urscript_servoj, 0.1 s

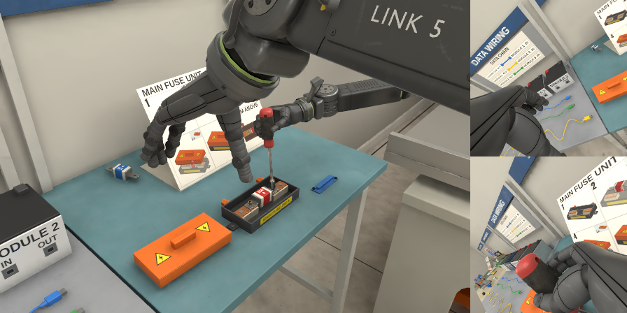R joints 27 49 -48 95 136 -21 3, 532 -111 217, -3 99 -14, 99 2 -10, 23, tips 12 21 104, 19 56 105, 4 56 105, -10 56 102, -24 54 91. L joints 38 111 -23 128 94 -60 33, 399 376 425, 0 0 -100, -100 0 0, 81, tips 13 10 103, 18 -89 104, 3 -90 105, -11 -90 102, -24 -88 86. Torso joints 883. Base. Camera 201 678 648, 40 -76 -51, -89 -46 -1
servoj([0.4781, 0.8544, -0.8364, 1.6538, 2.3783, -0.3604, 0.0581]) # right
rq_move(183) # right
set_thumb([0.012, 0.021, 0.104]) # right
set_index([0.019, 0.056, 0.105]) # right
set_middle([0.004, 0.056, 0.105]) # right
set_ring([-0.010, 0.056, 0.102]) # right
set_little([-0.024, 0.054, 0.091]) # right
servoj([0.6562, 1.9381, -0.3958, 2.2362, 1.6493, -1.0506, 0.5686]) # left
rq_move(0) # left
set_thumb([0.013, 0.010, 0.103]) # left
set_index([0.018, -0.089, 0.104]) # left
set_middle([0.003, -0.090, 0.105]) # left
set_ring([-0.011, -0.090, 0.102]) # left
set_little([-0.024, -0.088, 0.086]) # left
set_torso([0.883])
set_base([0.000, 0.000, 0.0000])

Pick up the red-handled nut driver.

servoj([0.3611, 0.8479, -0.7456, 1.7255, 2.3793, -0.2670, -0.0134]) # right
rq_move(231) # right
set_thumb([0.016, 0.050, 0.093]) # right
set_index([0.018, 0.041, 0.100]) # right
set_middle([0.003, 0.048, 0.102]) # right
set_ring([-0.010, 0.051, 0.100]) # right
set_little([-0.024, 0.052, 0.091]) # right
servoj([0.6571, 1.9391, -0.3967, 2.2372, 1.6488, -1.0499, 0.5692]) # left
set_base([0.000, 0.000, 0.0001])
